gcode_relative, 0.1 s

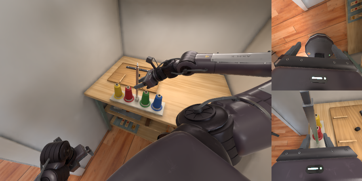R 419 -363 992, 67 33 -66, 44 -90 0, 46. L 365 84 771, 0 0 -100, 0 -100 0, 110. Base. Head -43 45. Camera 112 -58 1375, 51 -48 -71, -68 -73 0

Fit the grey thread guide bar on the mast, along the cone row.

T1 G91 G1 X-1.1 Y-0.3 Z17.9
